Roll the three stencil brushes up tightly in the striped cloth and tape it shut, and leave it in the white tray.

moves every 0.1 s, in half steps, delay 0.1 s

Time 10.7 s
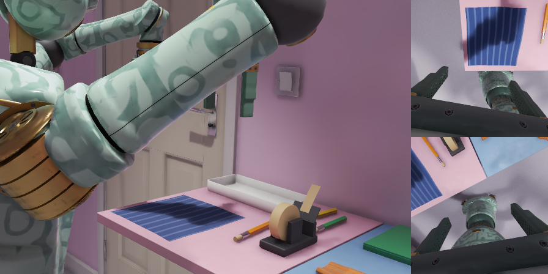C510 R512528447500600499551500414110e523487377 L468537539500600500550500413110e399504549

hold
R498500500
R496500500502502502500
R492500503503504506500 L498498498
R487502508505506507500e502502500
R481504512505508511500e500500498
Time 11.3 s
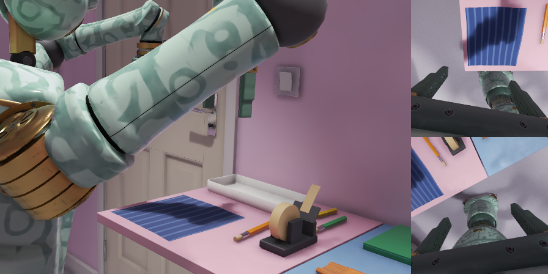C510 R511528448497600501549502413110e523488377 L468537539500600500550500413110e399504549

R475504513508512515500e504506500
R470502518511516521500e507510493
R464500520511520525500e505508495
R458498523510524531500e506508497
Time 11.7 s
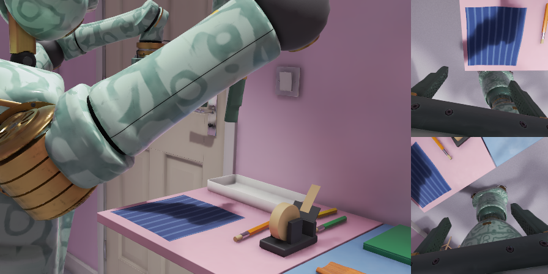C510 R505529452484598509539514409110e524489376 L468537539500600500550500413110e399504549

R453494528511528537500e509514495
R449486530511532541500e511516495
R446478533508536547500e511518495
R442468537505540556500e511518495
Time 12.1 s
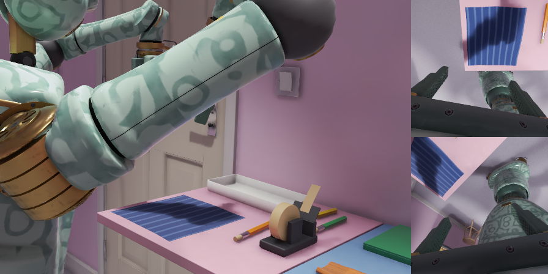C510 R494527458461589522511528405110e526492375 L468537539500600500550500413110e399504549

R445458541502546562500e511518491
R451444542497550571500e511518489
R459434543491552578500e513524490
R472424548486554584500e513524490
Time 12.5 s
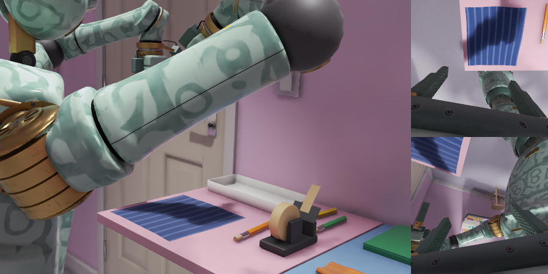C510 R483517467434563540463519409110e528496374 L467537539500600500550500413110e399504549

R488416550479554593500e513524488
R506410550474554602500e513526490
R528412549467554609500
R554420550462550615500
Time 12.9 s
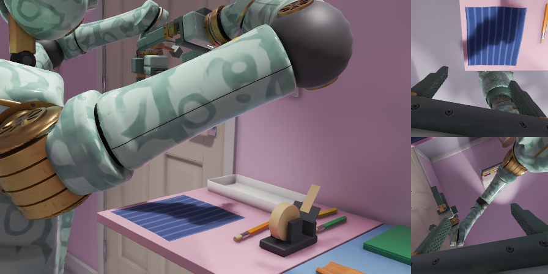C510 R482498479425520563434464434110e531501372 L467537539500600500550500413110e399504549

R576434549458548620500
R596452545455546624500
R614478541453542631500
R623508533454540635500
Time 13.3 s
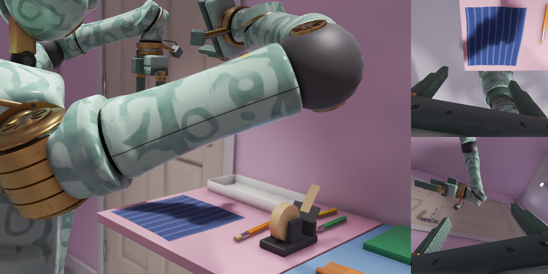C510 R500486489452486586484404476110e533506370 L467537539500600500550500413110e399504549

R624538525452538637500
R617564514452538635500
R601586502453540631500
R585606490453542627500e503512490
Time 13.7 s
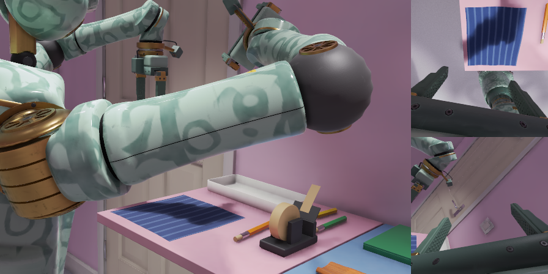C510 R526496494494493600574433500110e535512367 L467537539500600500550500413110e399504549

R570620475452546619500e501504488
R553626459450548603500e501504488
R537628443448548589500e500504486
R522620431448546573500e499500492
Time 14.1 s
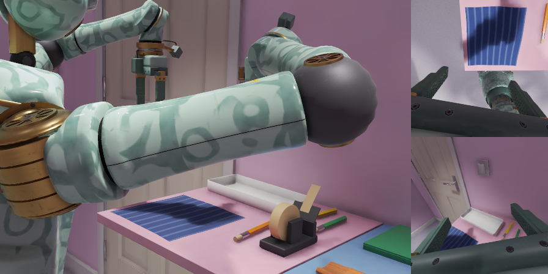C510 R541523487517536592597509478110e535513364 L467537539500600500550500413110e399504549

R513610424448542557500e499500494
R510594418449536541500e500500496
R506580415447530531500e499498494 L500500500
R500566413451524524500e498494500
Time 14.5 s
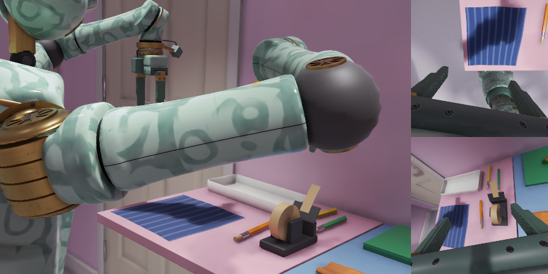C510 R543547470520575564577529443110e535514362 L467537539500600500550500413110e399504549

R496554414452520520500e498494500
R494544416456518517500e500500500
R493534422460514515500e500500502
R493526428463510513500e500500500
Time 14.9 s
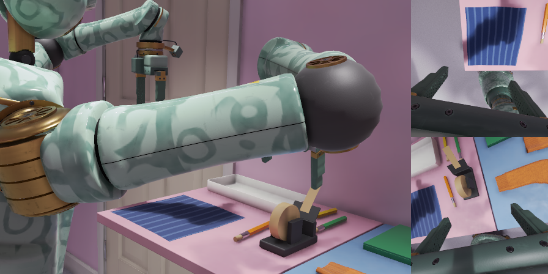C510 R542558451514594532563516424110e535514361 L467537539500600500550500413110e399504549

R492516434467508508500e500500498
R493512440468506506500e500500502
R496508448472504505500e500500504
R497504456478504505500e500500500
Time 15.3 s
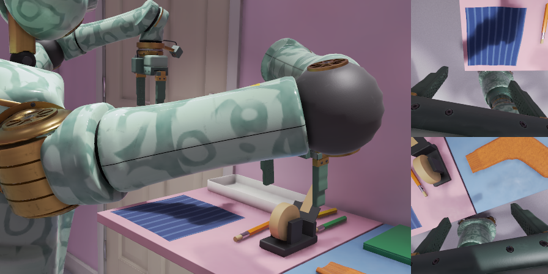C510 R541562437509599507558501418110e535514360 L468537539500600500550500413110e399504549

R498502464482502504500e498494500
R496500470484500504500e500498500
R497500478488500501500e500500502
R500502486492500501500
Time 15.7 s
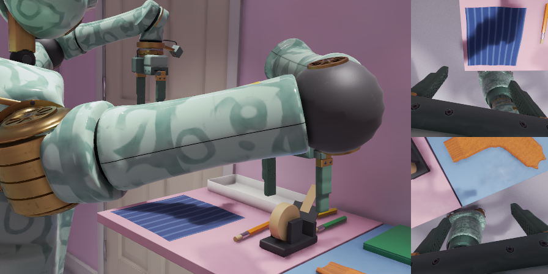C510 R540563429506600494556492418110e535514360 L467537539500600500550500413110e399504549

R499498492496500500500
R497500494
hold
hold
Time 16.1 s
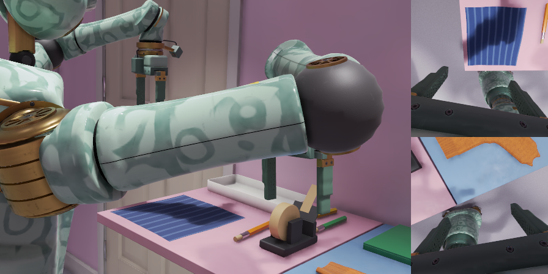C510 R540563428506599492556490418110e534514360 L468537539500600500550500413110e399504549

hold
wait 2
B501501501
B503504503
B506508506
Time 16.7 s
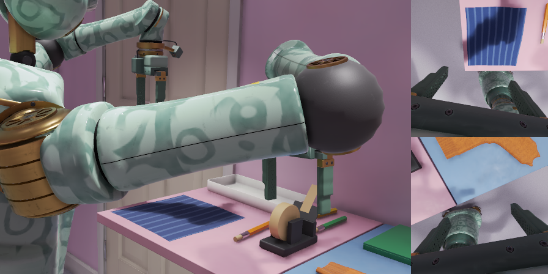C510 R541563428506599492557490418110e535514361 L467537539500600500550500413110e398504549

B509512509
B513516512
B515520515
B517523518
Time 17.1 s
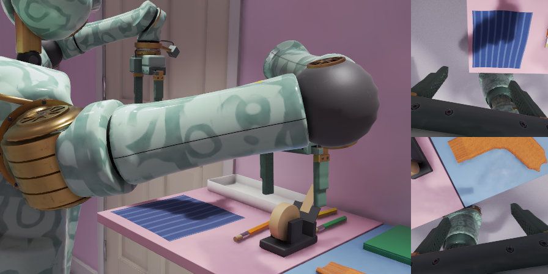C510 R541563440506599492559490420110e537514374 L464537548500600500553500415110e394504558

B519526519
B521528520
B522528521
B522528522
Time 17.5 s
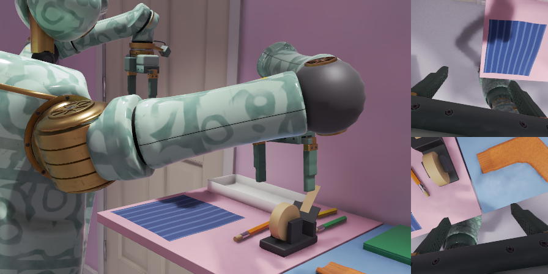C510 R540563463507599492564490424110e541514398 L457537567500600500558500418110e387504572

B521529522
B520528521
B519526519
B518523517
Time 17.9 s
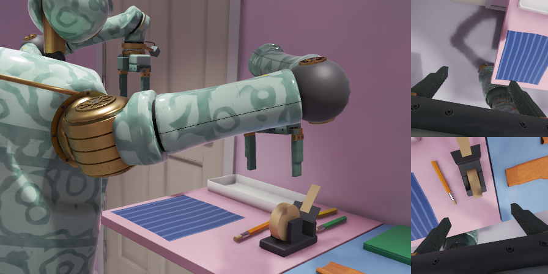C510 R538563487507599493569490428110e543514422 L448537585500600500563500422110e378504585

B516520515
R500498498 B513517513
B509513510
B506508506
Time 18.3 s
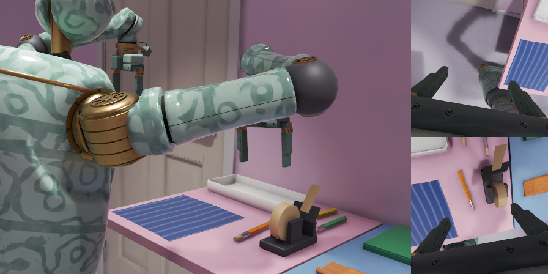C510 R536563504507599493572490431110e544514437 L442537598500600500566500425110e372504594

B503504503
hold
hold
hold
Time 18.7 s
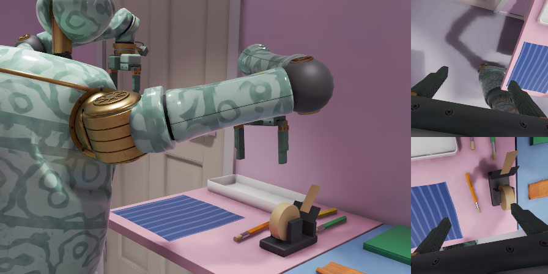C510 R535563507508599493573490432110e544513439 L441537600500600500567500426110e371504595

hold
R500506500
R498514500500498500477
R498526500502498502500
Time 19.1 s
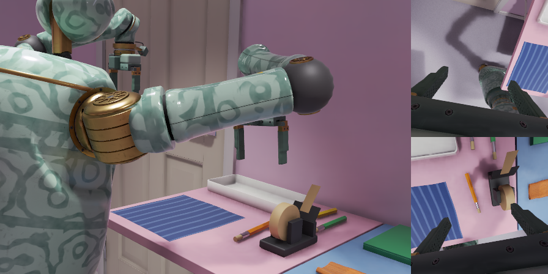C510 R535564507507599493573490432110e544515439 L440537600500600500567500426110e371504595

R498538500502498502460
R498554500502496502470
R498564500502496502472
R498568500
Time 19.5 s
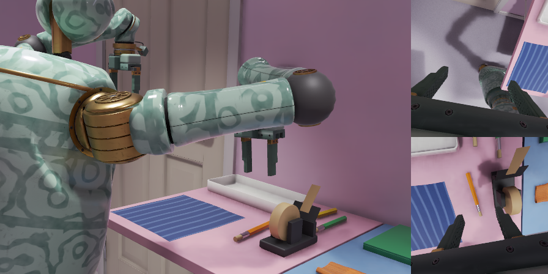C510 R535574507506600495574492434042e545522438 L440537600500600500567500426110e371504595

R498570500500498502500
R498570500502496502500
R500566500
R500556500502498502500
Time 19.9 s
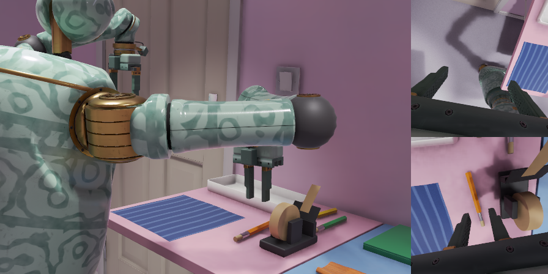C510 R534590507505600496576493435034e546532438 L440537600500600500567500426110e371504595

R498546500502498502500
R498530500
R498516500500498500500
R498506500
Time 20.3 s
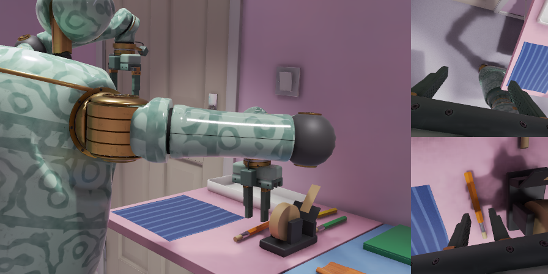C510 R534598507504600496577495436034e546537438 L441537600500600500567500426110e371504595

hold
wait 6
R498500498
R498506498
R498510500
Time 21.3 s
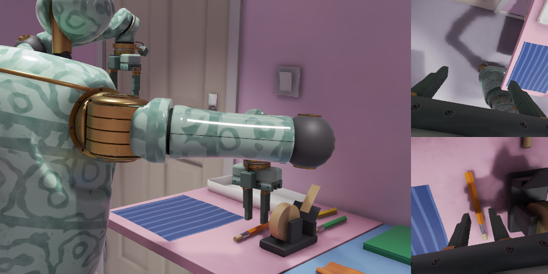C510 R534599507504600496577495437034e546537438 L440537600500600500567500426110e371504595

R498510500
R498510500
R498510500
R498508500
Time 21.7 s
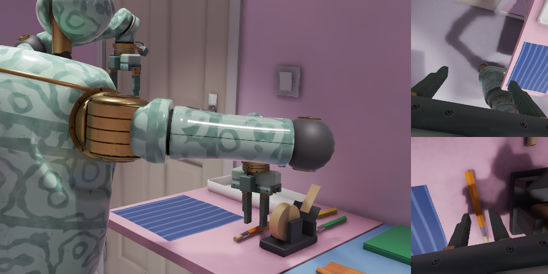C510 R534602508504600496577495437034e546538439 L440537600500600500567500426110e371504595

R498506498
R498506498
R500506500
R500506500
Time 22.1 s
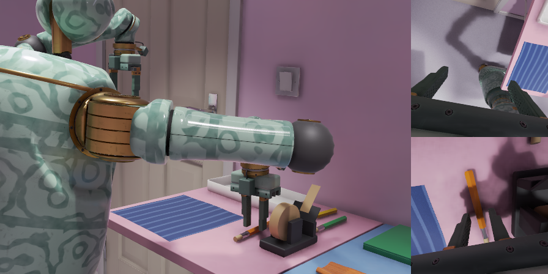C510 R534604508504600496577495437034e546539439 L440537599500600500567500426110e371504595

R500506500
R500506498
R500506498
R498506498
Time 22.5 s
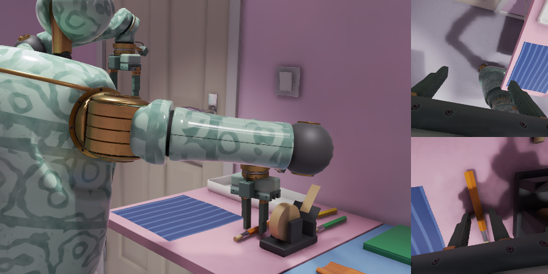C510 R534605508504600496577495437034e546540439 L440537600500600500567500426110e371504595

R498504500
R500504500
R500506500
R500498500
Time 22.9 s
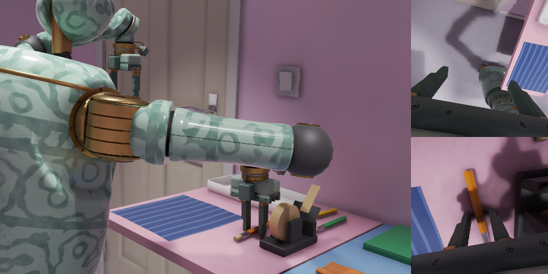C510 R534606508504600496577495437033e546541439 L440537599500600500567500426110e371504595

hold
hold
R498500498
hold
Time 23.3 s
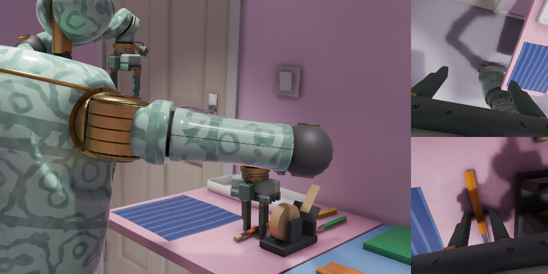C510 R534606508504600496577495437034e546541439 L440537600500600500567500426110e371504595

hold
R502496500
R504494500502500500467
hold
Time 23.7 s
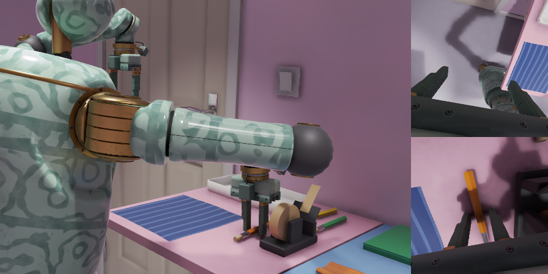C510 R534606508504600497577495437016e546541438 L440537600500600500567500426110e371504595

hold
R500500500
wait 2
R500492500 L502504498500510500500
R498482500500496498500 L505510495500520500492
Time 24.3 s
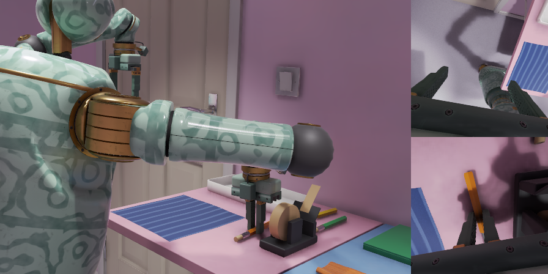C510 R534606508504600497577495437014e546540438 L441537599500600500566500425110e371504595

R494468503500486500500 L511518495500528500500
R491460505500474502500 L517528492500534500488
R485464510500468502500 L523540487500536500500
R478476517498466500500 L528546484500536500489
